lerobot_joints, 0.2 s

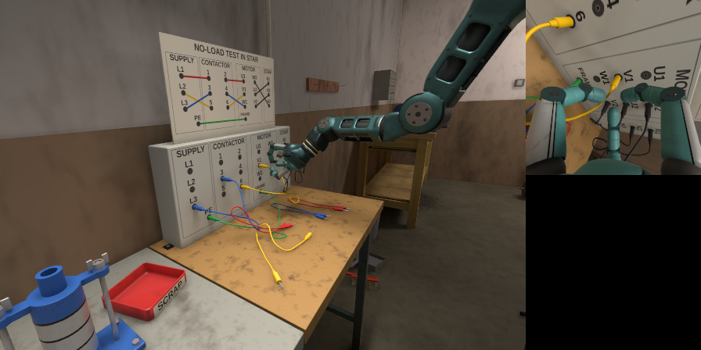R joints 14 19 68 37 -59 8, 672 -73 172, 93 -11 -36, 18 -72 67, 25, tips 0 -21 137, 18 10 137, -18 11 136. Torso joints 788. Base. Camera 194 667 381, 56 -79 -27, -82 -57 -4
{"j1.pos": 14.3, "j2.pos": 18.7, "j3.pos": 68.4, "j4.pos": 37.2, "j5.pos": -58.7, "j6.pos": 8.0, "grip.pos": 17, "thumb_x.pos": 0.0, "thumb_y.pos": -20.8, "thumb_z.pos": 136.6, "index_x.pos": 17.6, "index_y.pos": 10.2, "index_z.pos": 136.6, "middle_x.pos": -18.5, "middle_y.pos": 10.7, "middle_z.pos": 136.4, "t1.pos": 787.7, "forward.pos": 0.0, "left.pos": 0.0, "turn_left.pos": 0.0}

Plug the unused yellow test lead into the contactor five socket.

{"j1.pos": 13.4, "j2.pos": 17.3, "j3.pos": 80.2, "j4.pos": 29.6, "j5.pos": -71.9, "j6.pos": 21.3, "grip.pos": 17, "thumb_x.pos": 0.0, "thumb_y.pos": -20.4, "thumb_z.pos": 136.6, "index_x.pos": 18.0, "index_y.pos": 10.0, "index_z.pos": 136.7, "middle_x.pos": -18.1, "middle_y.pos": 10.8, "middle_z.pos": 136.2, "t1.pos": 787.8, "forward.pos": 0.1, "left.pos": 0.0, "turn_left.pos": 0.0}
